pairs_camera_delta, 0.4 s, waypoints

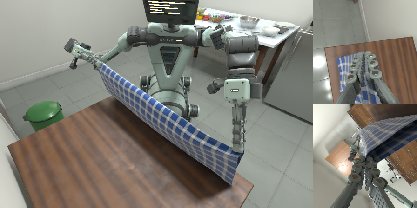R -256 -179 810, 73 49 -47, 51 6 86, 1. L 208 102 456, 1 100 5, -64 4 -77, 2. Camera 1339, 2 -77 -63

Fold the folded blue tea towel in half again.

R: position x=-27 y=+35 z=-3 rotation rx=+0.0 ry=+0.1 rz=+0.3 grip=-1 | L: position x=-22 y=+33 z=-2 rotation rx=-3.4 ry=-3.5 rz=+7.3 grip=-2
